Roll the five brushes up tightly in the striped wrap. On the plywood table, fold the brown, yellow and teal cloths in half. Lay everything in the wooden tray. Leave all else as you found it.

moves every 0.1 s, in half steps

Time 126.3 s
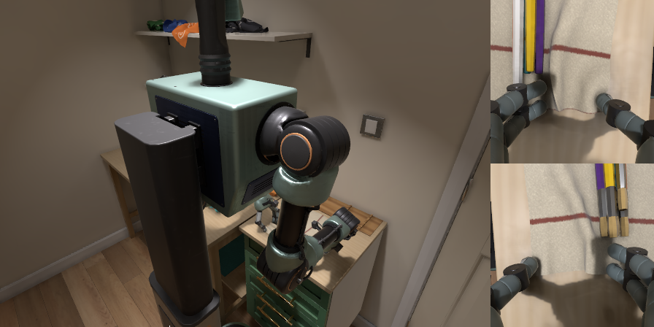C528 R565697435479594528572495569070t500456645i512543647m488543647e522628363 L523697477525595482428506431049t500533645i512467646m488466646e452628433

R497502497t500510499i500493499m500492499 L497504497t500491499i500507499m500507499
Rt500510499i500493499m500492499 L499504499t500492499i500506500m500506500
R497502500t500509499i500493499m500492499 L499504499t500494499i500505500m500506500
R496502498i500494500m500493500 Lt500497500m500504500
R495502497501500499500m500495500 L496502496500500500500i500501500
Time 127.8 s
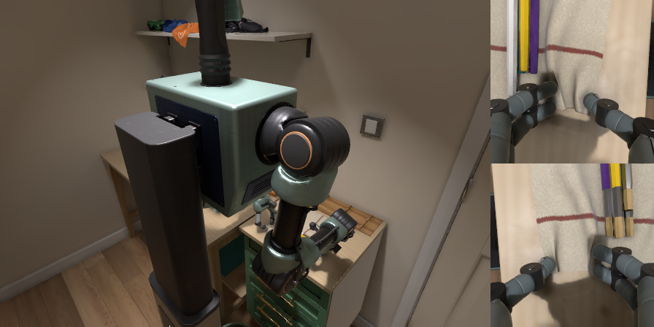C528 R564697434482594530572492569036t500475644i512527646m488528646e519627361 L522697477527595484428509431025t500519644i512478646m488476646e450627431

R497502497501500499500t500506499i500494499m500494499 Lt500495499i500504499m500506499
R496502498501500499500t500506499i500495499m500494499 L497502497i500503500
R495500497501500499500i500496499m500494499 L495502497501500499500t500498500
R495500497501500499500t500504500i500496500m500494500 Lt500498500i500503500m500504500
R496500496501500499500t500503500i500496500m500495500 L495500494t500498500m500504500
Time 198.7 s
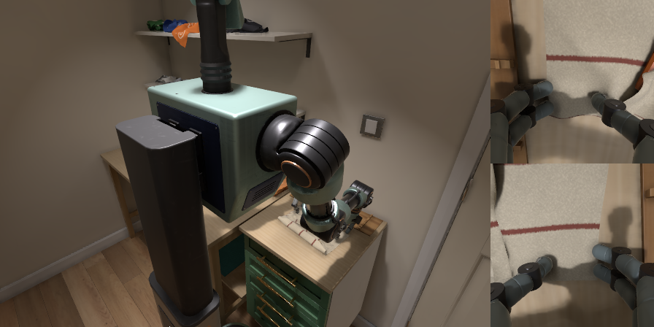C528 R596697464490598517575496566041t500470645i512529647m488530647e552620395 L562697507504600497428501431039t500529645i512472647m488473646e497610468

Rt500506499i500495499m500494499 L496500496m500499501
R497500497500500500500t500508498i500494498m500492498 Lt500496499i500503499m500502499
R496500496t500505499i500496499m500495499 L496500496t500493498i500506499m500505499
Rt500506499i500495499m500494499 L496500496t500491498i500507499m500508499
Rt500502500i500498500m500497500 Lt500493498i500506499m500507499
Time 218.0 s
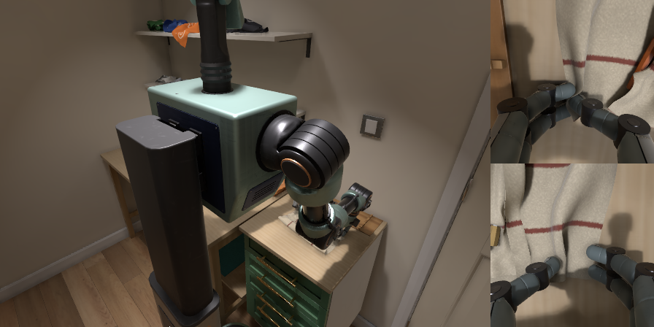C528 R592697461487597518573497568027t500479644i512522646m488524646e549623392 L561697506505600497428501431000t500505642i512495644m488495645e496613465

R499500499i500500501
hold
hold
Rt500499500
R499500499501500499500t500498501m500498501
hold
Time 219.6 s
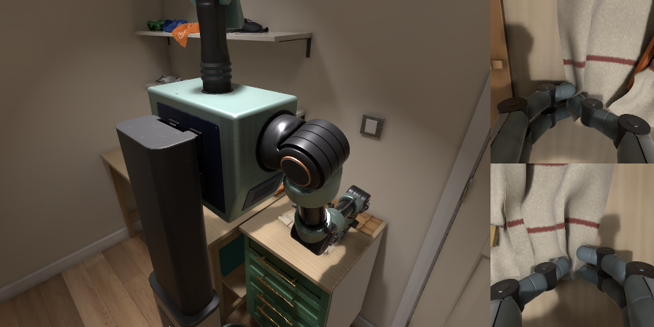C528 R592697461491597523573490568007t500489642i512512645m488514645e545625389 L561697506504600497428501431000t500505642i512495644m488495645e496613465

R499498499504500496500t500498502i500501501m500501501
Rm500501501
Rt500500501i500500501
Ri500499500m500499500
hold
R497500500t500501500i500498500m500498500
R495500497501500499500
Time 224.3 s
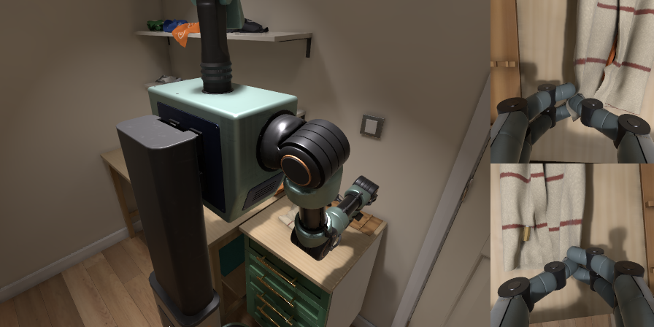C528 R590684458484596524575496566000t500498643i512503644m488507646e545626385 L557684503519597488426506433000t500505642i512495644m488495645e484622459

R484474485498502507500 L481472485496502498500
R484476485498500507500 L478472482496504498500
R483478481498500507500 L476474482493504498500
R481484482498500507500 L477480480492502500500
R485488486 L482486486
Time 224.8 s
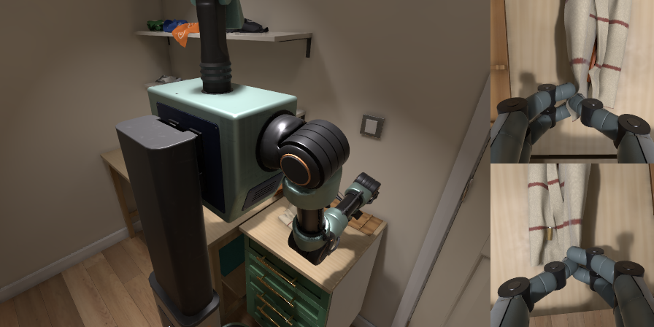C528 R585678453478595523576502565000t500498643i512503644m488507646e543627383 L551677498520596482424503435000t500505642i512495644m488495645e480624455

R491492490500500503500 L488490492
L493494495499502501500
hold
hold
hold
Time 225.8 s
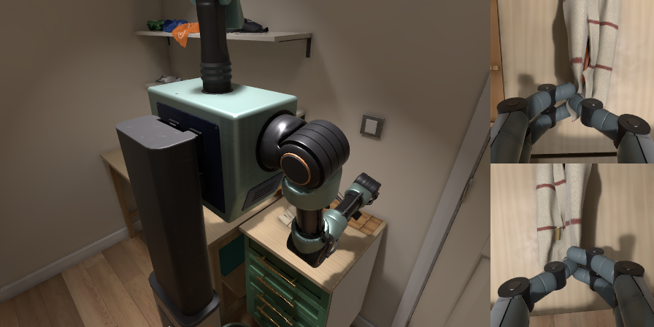C528 R583677451475594523576504565000t500498643i512503644m488507646e542628381 L548676496519596479424501435000t500505642i512495644m488495645e479625454

R479494479497502508500 L473494479492502500500
R475496474495502510500 L470496476490502501500
R473498476497502511500 L469498474489502502500
R473502476497502511500 L469502474489500502500
R475506474497502511500 L472504477489500502500
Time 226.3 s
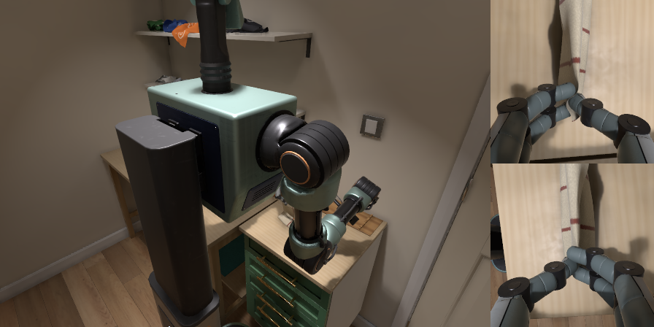C528 R577677446468592521576512563000t500498643i512503644m488507646e540629377 L541676490518594471423495436000t500505642i512495644m488495645e473628452

R475510474495500512500 L472510477487502504500
R477514477494500511500 L474512477488500505500
R483512483497502508500 L480512483491500502500
R488506489497502505500 L486508491494500502500
R495502494
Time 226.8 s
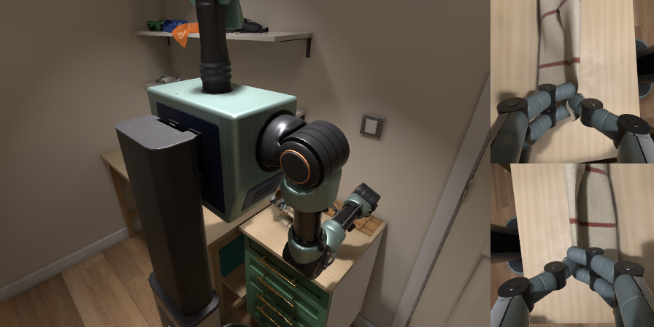C528 R572680441460590517576522562000t500498643i512503644m488507646e539630374 L536679485515591462423487437000t500505642i512495644m488495645e469629452

R497500497
hold
hold
R497500497503498497500 L496500496503500497500
R493504493506500495500 L492504494505500493500
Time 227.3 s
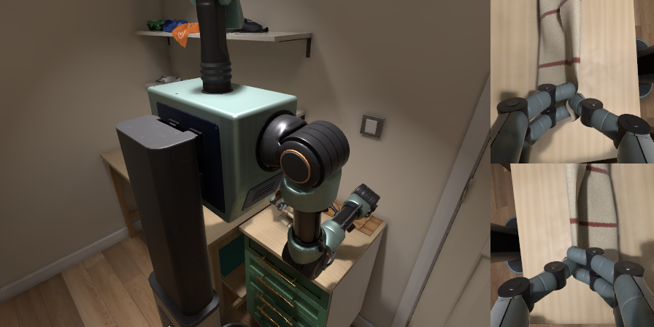C528 R572680440461590517575521562000t500498643i512503644m488507646e538630374 L535679485516592463423488437000t500505642i512495644m488495645e469629451

R487508488512500489500 L487510488511500488500
R484512485516500485500 L483514483516500485500
R483514483517500483500 L481514482518500484500
R483514483518500481500 L483514483518500481500
R485514486518500481500 L485516486518500481500
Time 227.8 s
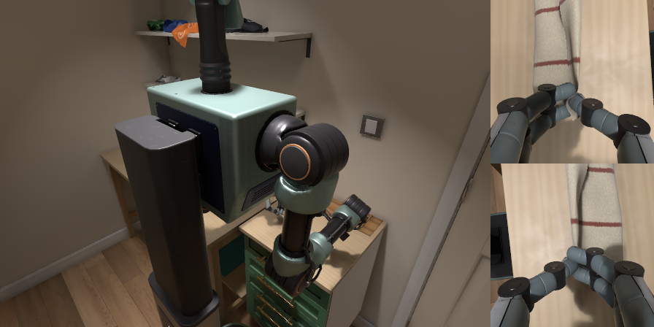C528 R568684437474591532577499564000t500498643i512503644m488507646e527632364 L531683481530593477423509437000t500505642i512495644m488495645e459631440

R487514488518500481500 L487516488518500481500
R488514489518500484500 L488516489517500483500
R489512488518500484500 L488514489517500483500
R491512490518500481500 L489514491519500483500
R489514491518500481500 L489514491519500483500
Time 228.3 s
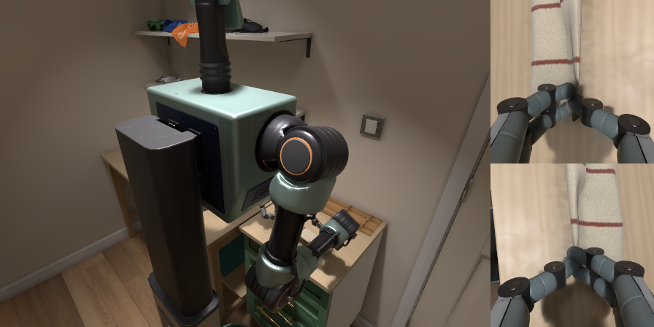C528 R565688435489588547575476562000t500498643i512503644m488507646e515630354 L529688479545589493426532440000t500505642i512495644m488495645e448631428

R491514492518500481500 L489514491518500481500
R493512493518500484500 L491514492517500483500
R495508494513502488500 L493512495513500488500
R496506496509502492500 L497506497509500492500
L499502499
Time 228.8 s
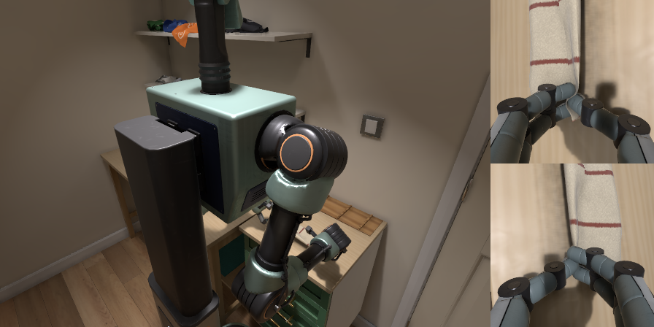C528 R564691433499582557572461558000t500498643i512503644m488507646e508628347 L528691478555584503431547445000t500505642i512495644m488495645e442629420

hold
hold
hold
hold
hold
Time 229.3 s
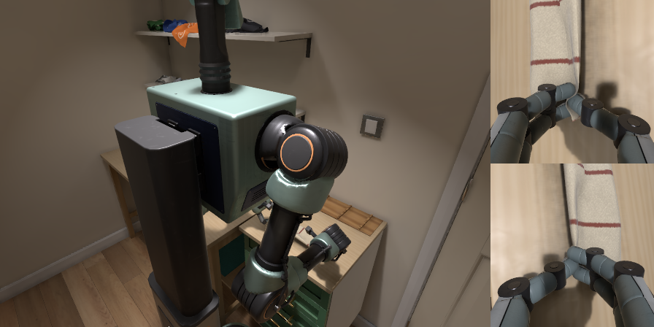C528 R564691434499582557572461558000t500498643i512503644m488507646e508628347 L528691478555584503431547445000t500505642i512495644m488495645e441629420

R499496499503500497500 L499498499503500497500
R499496499505500493500 L497496500506500492500
R499494499511500488500 L497494500511500488500
R500490497517500483500 L497492500516500485500
R499490496518500481500 L497490500519500483500
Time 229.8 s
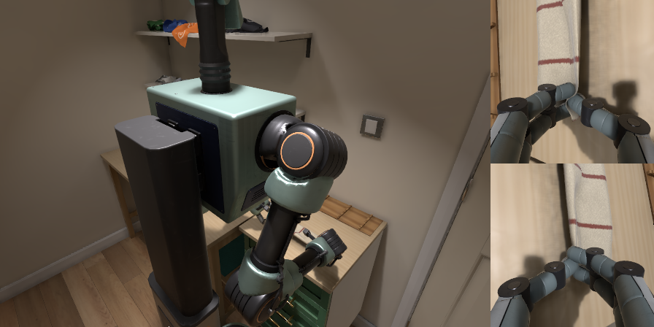C528 R564690434507576565567448553000t500497643i512503644m488507646e505626344 L528689478562577510436558450000t500505642i512495644m488495645e438627417

R500490497519500483500 L496490498518500481500
R500492497519500483500 L497492500518500481500
R500492497518500481500t500509496i500493497m500491496 L499492501518500481500
R501492499518500481500t500511494i500492496m500489495 L497492500518500481500
R501492499518500484500t500514493i500490495m500487494 L496492501518500481500
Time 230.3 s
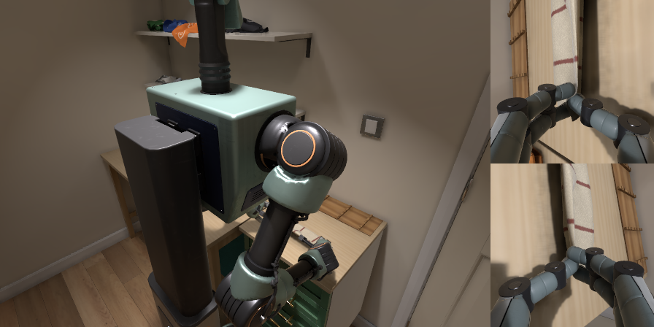C528 R565687434518562577557430543000t500498643i512502644m488507646e500623338 L528687479575563522448576462000t500505642i512495644m488495645e432624412

R500494497513500488500t500516491i500488494m500484493 L497494503515500487500
R500496497508500491500t500518489i500486493m500483491 L497498500509500492500
Rt500519488i500485492m500481490 L499498501
R501498499501500499500
hold
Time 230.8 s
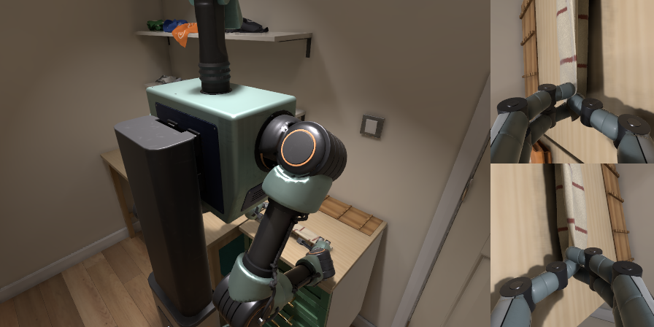C528 R565686433521556580552424539000t500499643i512501644m488507646e500622337 L527687479578557526452581466000t500505642i512495644m488495645e430623411

hold
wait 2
R500498500i500486493 Lt500482490
Rt500512493i500492496m500487494 Lt500488493i500510495m500510495
R503496500t500499499i500502500m500496498 L500496503t500501500i500499500m500499500
Rt500487502i500512502m500507500 L500494503t500510503i500492502m500492502
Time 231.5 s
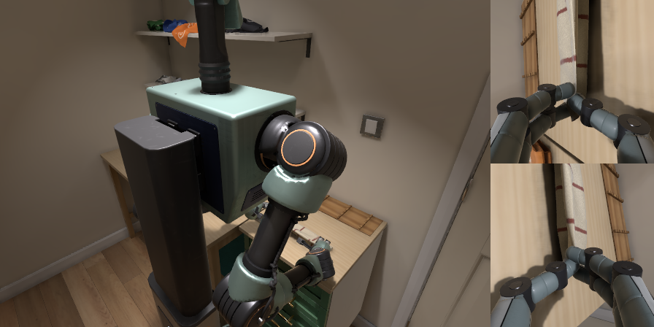C528 R565686434521556580552424539000t500498643i512502645m488507646e500622337 L527686479578557526452581466000t500505642i512494645m488495645e430624411

R503494500t500489503i500508502m500504501 L501492501t500511503i500491502m500491502
R501494499t500483503i500513502m500511501 L500492500t500514503i500489502m500488502
R500494497t500493502i500506501m500505501 L500494500t500506501i500494501m500494501
R500492497t500492500i500509500m500508500 L499494499t500506500i500494500m500494500
R499490496t500498500i500504500m500504500 L496490498t500503500
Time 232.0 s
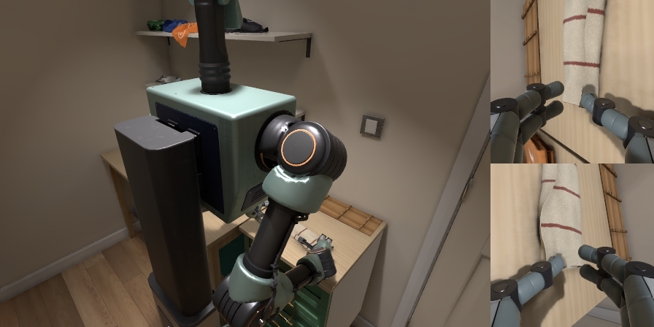C528 R566685433522556580552424539016t500482646i512515646m488516647e500622336 L527685479578557526452581466018t500519645i512483647m488483647e430623411

R498490491t500494500i500507500m500507500 L492488497t500505500i500495500m500495500
R498486486t500497500i500504500m500504500 L486486496m500496500
R497482481t500494500i500507500m500506500 L482484495t500505500i500494500m500494500
R495482480t500497500i500504500m500503500 L481480493i500496500m500496500
R497486484t500496500i500504500m500504500 L485486495t500504500i500496500m500496500
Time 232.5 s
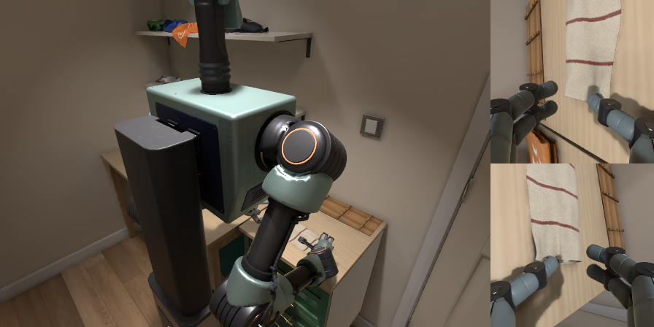C528 R565681429521556580553425539031t500475646i512523646m488523647e499620331 L524681478578557526452581466032t500525646i512476647m488476647e426621409

R498492491 L490492498t500502500
R499496496i500502500 L496496498
hold
hold
hold
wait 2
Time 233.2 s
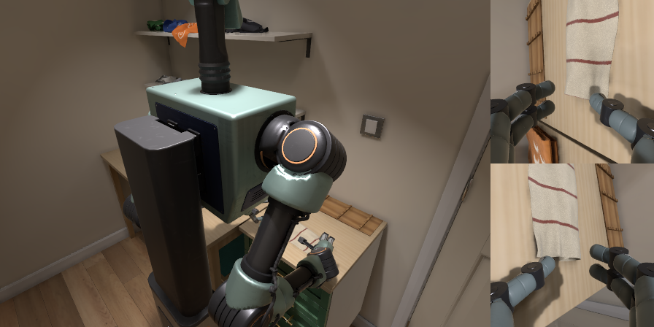C528 R565680428521556580553424539035t500473646i512526647m488526647e499619330 L522680478578557526452581466036t500527646i512474647m488474647e425621409

L500500503
hold
hold
hold
R498498504500500503500t500499500i500501500m500501500 L504498499499500501500t500501500i500499500m500499500
R499498511498498504500t500496500i500504500m500504500 L508498500496502504500t500504500i500496500m500496500
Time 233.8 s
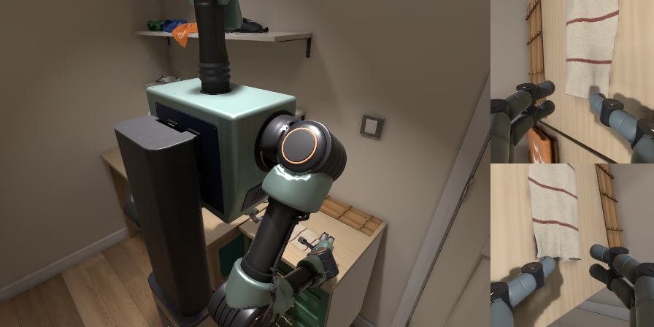C528 R565680428521556580553425539036t500473646i512526647m488526647e499620330 L523680478578558525451580466036t500527646i512474647m488474647e425621409

R500500524497496508500 L520498504490504506500
R499500535495496512500 L528498504485506510500
R499498541493496517500t500496500i500504500m500504500 L531498505482506513500t500504500i500496500m500496500
R499498541493494517500m500504500 L531498505482504513500i500496500
R499500541492494518500t500495500i500505500m500506500 L531500505481504514500t500505500i500495500m500495500
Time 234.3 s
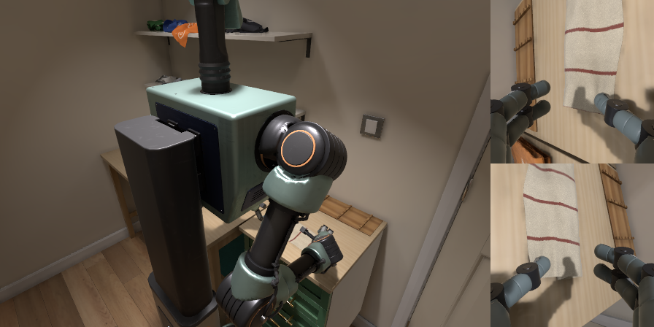C528 R564680437511562578560433545046t500468646i512531647m488531647e501624339 L530680479573567514443570458047t500533646i512469647m488469647e434625414

R499500541490494519500i500503500m500503500 L531500505478504514500
R499498541490494522500t500494500i500506500m500505500 L532498506476504516500t500506500i500494500m500494500
R499500541490494522500t500496500i500504500 L532500506476504518500t500503500i500496500m500496500
R500500543489496523500t500495500i500506500m500506500 L532500506476504518500t500505500i500495500m500495500
R501500537489496523500i500503500m500504500 L528502504476504518500
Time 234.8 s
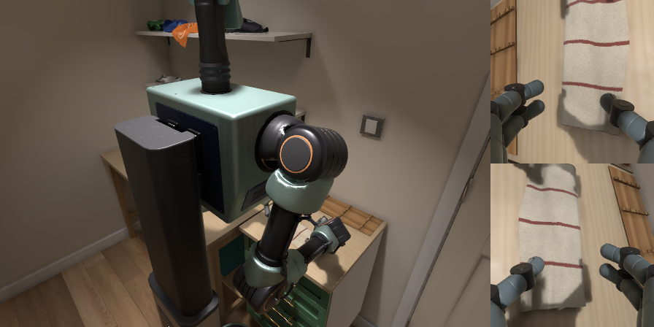C528 R564681449494570572569451553059t500461646i512538647m488537647e509629353 L538681480561579496432550447059t500538646i512462647m488463647e447630425

R501500531487496522500t500496500i500504500m500505500 L524502506478502520500t500505500i500496500m500496500
R501502528486496523500t500496500i500504500 L522500504478502520500i500496500m500496500
R501502526486498523500m500503500 L520502504478502520500t500503500
R502504520486498523500 L518504505478500520500t500502500i500497500m500497500
R503504516486498523500 L515504505478500520500
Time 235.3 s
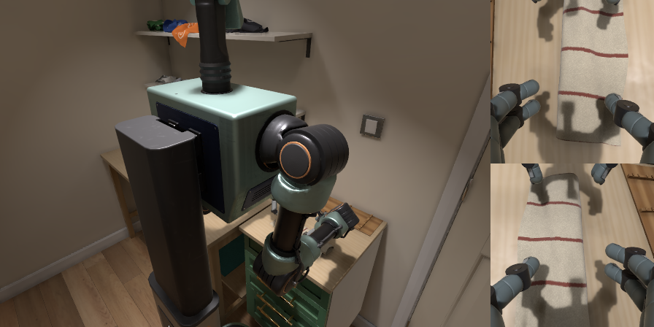C528 R564682456476575562576475560068t500457646i512542647m488542647e521631365 L544682481545586477424524440069t500544646i512458647m488458647e461631439

R504504513486500523500t500499500 L511506503478500520500
R505512509483500523500m500501500 L507512505479500521500
R505522506483498523500t500501500m500500499 L505520506482500522500t500499500i500501500m500501500
R507534505483500523500t500501500 L507534505482500522500
R505544503482500522500i500499500 L505546503482500522500
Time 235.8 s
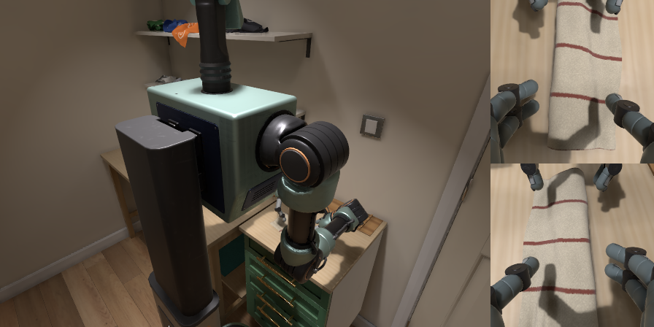C528 R565686459461576551578499562069t500456646i512543647m488542646e534631373 L546686482530587462422499438070t500544646i512457647m488457647e471628452

R503540500485500516500 L501540501486500518500
R500524500492500509500m500500501 L500524500494500511500
R497510497 L499508499498500504500
R497500497499500501500 L497500497
hold
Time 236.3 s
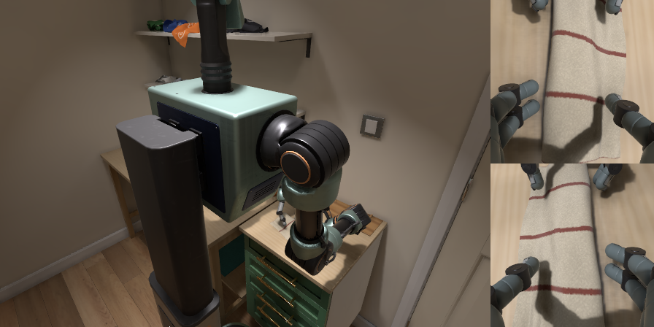C528 R565694459452576544578513562068t500457646i512542647m488543647e540629377 L547694483520586454423485438069t500543646i512457647m488457647e476625458

hold
hold
Rt500504500i500497500m500497500 L497498500t500496500i500503500m500503500
R497498497t500503500 L496498498t500497500
R493498495 L496498496499500501500t500497500
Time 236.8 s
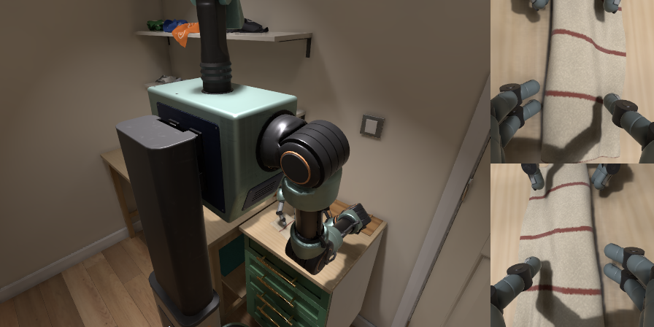C528 R565694459452576544578513562064t500459646i512540647m488541647e540629377 L546694483520586454423485438065t500541646i512459647m488459647e476626458

Rt500502500i500497500m500497500 L495498494t500494499i500505499m500505499
R495498497t500503500i500498500 Lt500499500i500500499m500500499
R496500496t500506499i500496499m500496499 L496500496t500496500i500503500m500503500
R496500496t500505500i500495500m500495500 L495498497t500497500i500503500m500503500
R496498496t500503500i500497500m500497500 L493498495499500501500t500498500i500502500m500502500
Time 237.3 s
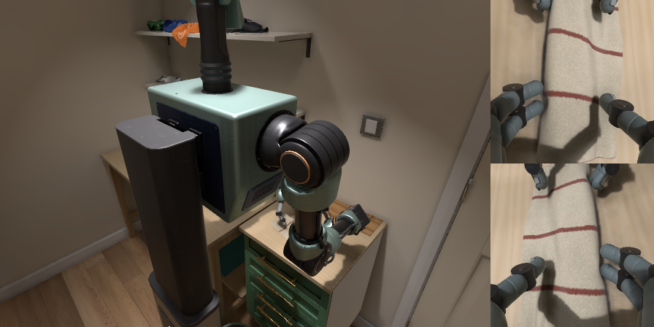C528 R564694458452576544578513562056t500463645i512537646m488537647e539630376 L546694482519586453423484438058t500537645i512462646m488462646e476626458

R495498497499500501500t500503500i500497500m500497500 Lt500496500i500504500m500504500
R495500497i500499500 L496500496t500500501i500501500m500501500
R496498496t500505499i500497500m500496499 Lt500496500i500503500m500503500
R496498496t500501500i500499500m500499500 L496498496t500498500i500503500m500503500
Rt500504500i500497500m500497500 Lt500497499i500502500m500502500
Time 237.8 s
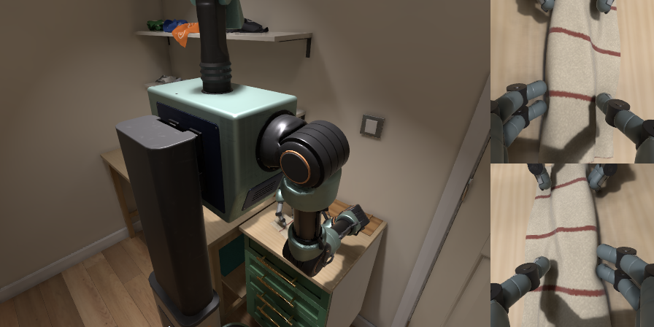C528 R563694457452576543577514562048t500468645i512533646m488533646e539630376 L545694481519586453423483439051t500533646i512466646m488465646e475626457

Rt500499500 Lt500494499i500504500m500505500
Rt500503500 Lt500499500i500502500m500502500
Rt500499500 Lt500498500i500502500m500502500
Lt500503500
hold
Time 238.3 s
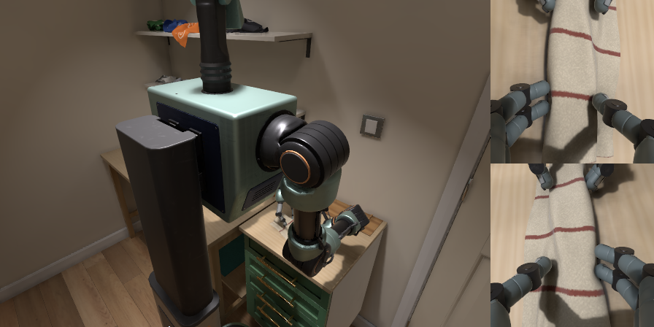C528 R563694457452576543577514562045t500469645i512531646m488531646e539630376 L545694481519586453423483439044t500530645i512469646m488468646e475626457

Lt500502500
R497498497
L496498498
hold
hold
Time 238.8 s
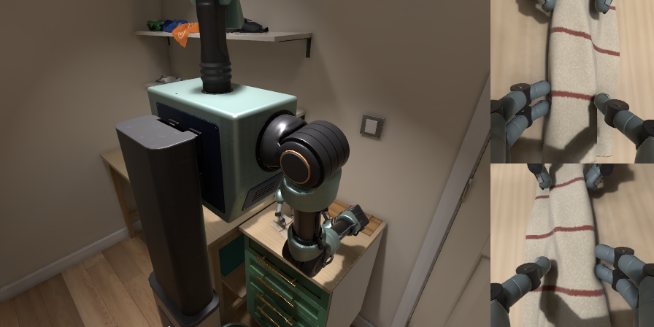C528 R563694457452576543577514562045t500469645i512531646m488531646e538630376 L544694481519586453423483439046t500532645i512469646m488468646e475626457

hold
R500498500499500501500 L500496500498500504500
R500496500498500504500 L501496501495500507500t500497500i500503500m500503500
R501496501495500507500t500503500i500498500m500497500 L504496502492500509500t500498500i500502500
R503496500494500508500i500497500 L504496502491500511500t500498500i500502500m500502500
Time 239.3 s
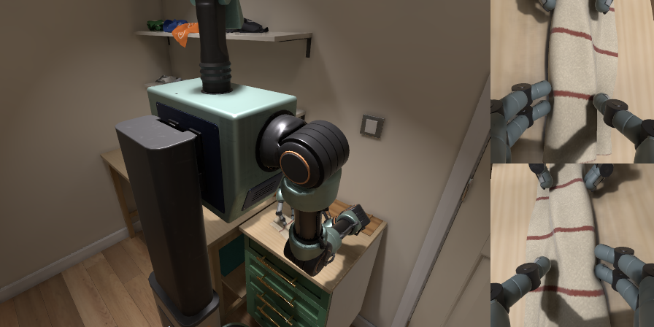C528 R563694457449575542577518561044t500469645i512531646m488531646e540629377 L545694481515585450424477439043t500530645i512471646m488470646e478625460

Rt500502500i500498500m500498500 Lt500498500i500503500m500503500
R499498499500500500500t500504499i500496499m500497499 Li500502500m500502500
R496500498505500493500t500501500i500499500m500499500 L496500498506500492500t500495499i500504499m500504499
R496502498509500489500t500504500i500497500m500497500 L496502498512500487500t500500501i500501500m500501500
R496502496512500487500t500500501i500500501m500500501 L495504497514500485500t500497500i500503500m500503500
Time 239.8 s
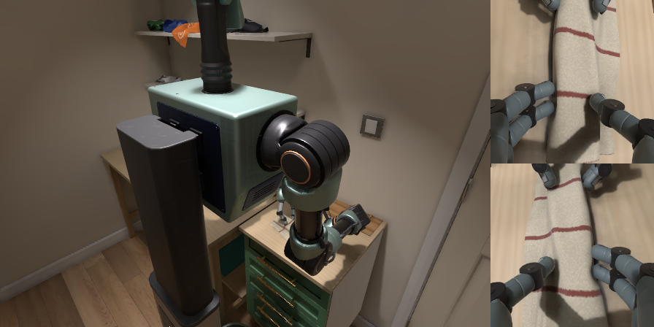C528 R564694458451576543577515562037t500473645i512527646m488528646e539630376 L545694482517586451423480439036t500527645i512474646m488473646e477625459

R497502497511500485500t500503500i500497500m500497500 L496502496512500484500t500499501
R497504497511500485500t500501500i500499500m500499500 L496504496514500482500t500498500i500501500m500501500
R496504498512500484500t500504499i500497499m500496499 L497504497514500482500t500494498i500504499m500504499
R496504498514500482500t500499500i500499500m500499500 L496504496512500484500
R497502497512500484500t500499500i500500501 L496506496511500485500t500496499
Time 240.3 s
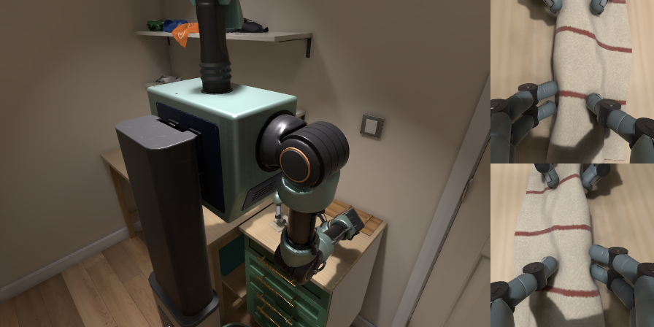C528 R563695457462577552578496562032t500476645i512525646m488525646e532631371 L545695481530587462422500438027t500521644i512478646m488477646e469629451

R499504496509500489500t500498501i500500501 L497504497511500488500t500499500i500502500m500503500
R499506499505500493500t500498501m500499500 L497504500507500493500t500501501m500501500
R499504499502500496500m500499500 L499506499503500497500i500500501
Lt500502502
R500506500 Lt500503502m500499501
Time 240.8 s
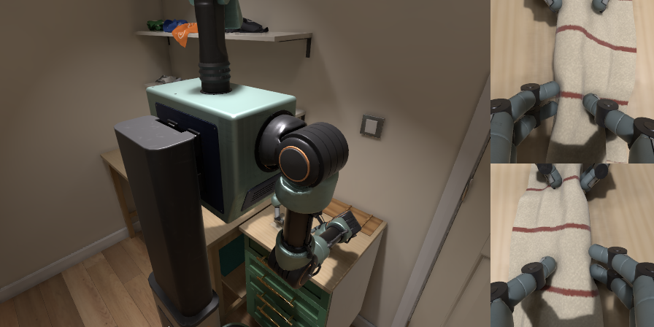C528 R563695457466576555578489562034t500474645i512525647m488525647e529631369 L545695481536587466422508438024t500519643i512479646m488478646e466630448

hold
Rt500499501
Lt500502501m500501500
hold
hold
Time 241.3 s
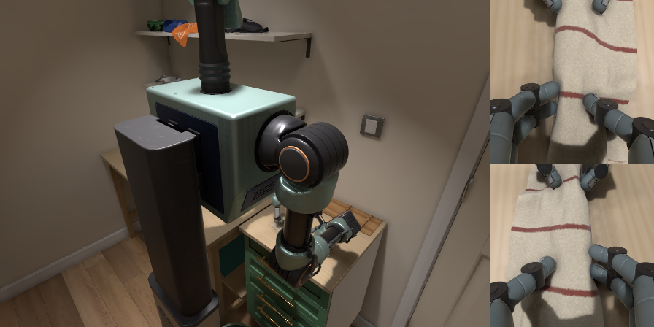C528 R563695457466576555578489562034t500474645i512525647m488525647e529631369 L545695481536587466422508438025t500520644i512479646m488477647e466630448

hold
hold
R499504499500500500500t500499501i500501500m500501500
Rt500496501i500503500m500502500 L497502497499500501500
R497504497499500501500 L497502497497500503500t500504501i500499500m500499500
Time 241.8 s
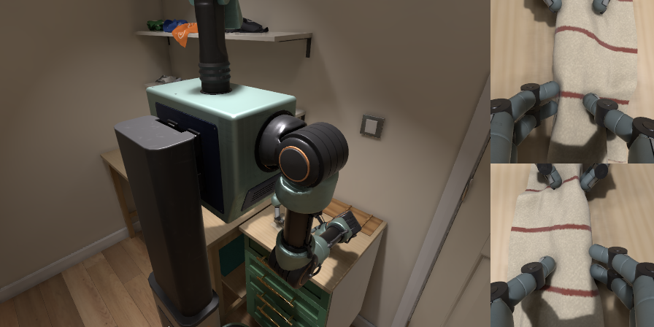C528 R563695457466576555578489562036t500473646i512526647m488526647e529631369 L544695481535587466422507438025t500520644i512479646m488478647e466630448

R496504496497500503500t500495501i500504500m500503500 L497502497t500506501i500497500m500497500
R496502496t500495500m500503500 L496502496500500503500t500508501i500494500m500495500
R496500496t500495500i500503500m500504500 L495502494i500495500m500496500
R495498494t500496499i500503499 L493502493500500500500t500510501i500494500m500495500
R493498495t500499499i500503500m500503500 L492502494501500499500t500510501
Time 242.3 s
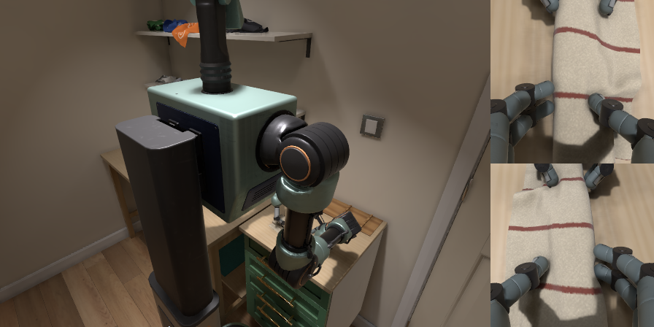C528 R562696456465576554578491562047t500466646i512530647m488530647e529631369 L544695480534587465422506438036t500526645i512473646m488473647e466630447

R495500497501500499500t500501499i500502500 Lt500510501i500497500m500497500
L497502497501500499500t500507501
Rt500501500
hold
hold
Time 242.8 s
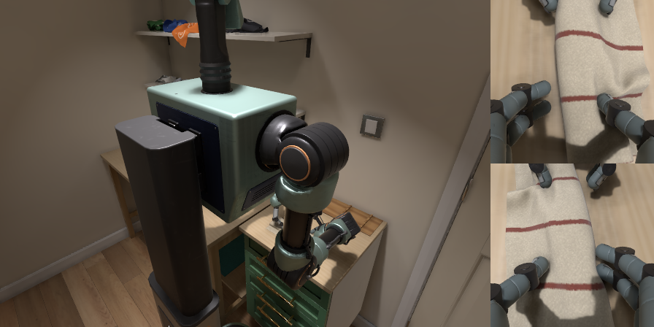C528 R562696456466576555578490562048t500467645i512532647m488532647e528631368 L543696480535587466422507438047t500534645i512470646m488470647e465630447

Lt500502501
hold
Lt500501501
hold
Lt500500501
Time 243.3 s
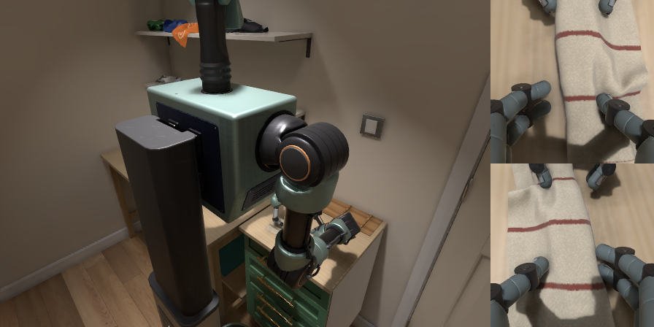C528 R562696456466576555578490562048t500467645i512532647m488532647e528631368 L543696480535587466422507438046t500533646i512470646m488470647e465630447

hold
Lt500499500i500501500m500501500
Li500500501
Ri500499500 L497500497t500498500i500501500
R499498499501498499500t500504499i500497499m500497499 L495500497501498499500t500495499i500503499m500503499
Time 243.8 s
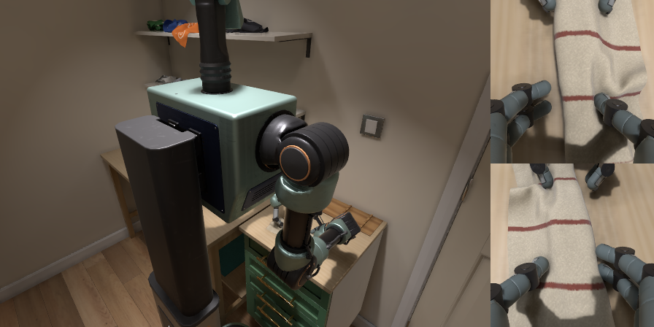C528 R562696456466576555578490562048t500467645i512532647m488532647e528631368 L543696480535587466422507438043t500531646i512470647m488470647e465630447

R500498500t500506499i500495499m500495499 Lt500495499i500504499m500504499
R500498500500496500500 L496498496500496500500t500495499i500504499m500505499
R500498500500496500500t500505500i500496500m500496500 L496498496i500503500m500503500
Ri500496500m500496500 L497498497500496500500t500497500i500503500m500503500
R500498500501498499500t500504500 L496498498i500503500
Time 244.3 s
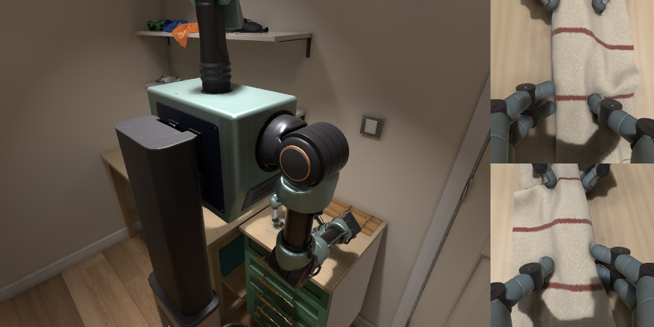C528 R562696456464576554576490564037t500473645i512527646m488527646e529631369 L542696479536587467424507435032t500524644i512475646m488475646e464631445

R500498500501496499500t500504500i500496500m500496500 L495498497499498499500i500502500
Rm500496500 L496498496499496499500t500499500m500501500
R500500500500496500500t500504500i500496500m500496500 L496498496t500499500i500501500m500502500
Rt500504499m500496499 L496498496500498500500
R501498501501498499500t500504499i500496499 L496500498500498500500t500499500i500501500
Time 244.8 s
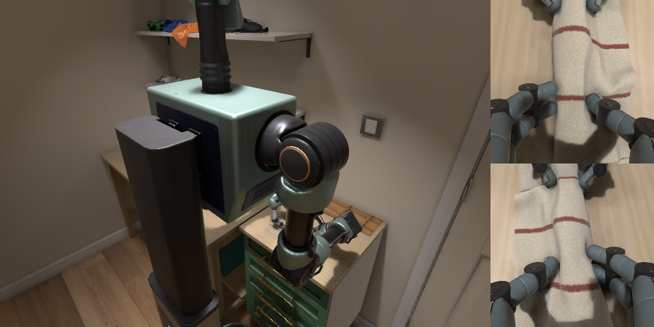C528 R562696457463576553574489567027t500478645i512522646m488522646e530631370 L541695479537587468426507433028t500523645i512477646m488477646e462631444

Rm500497499 Lt500499500i500501500
Ri500498500m500498500
Rt500501500 L499498499t500499500i500501500m500501500
hold
Rt500500501m500500501 Li500501500
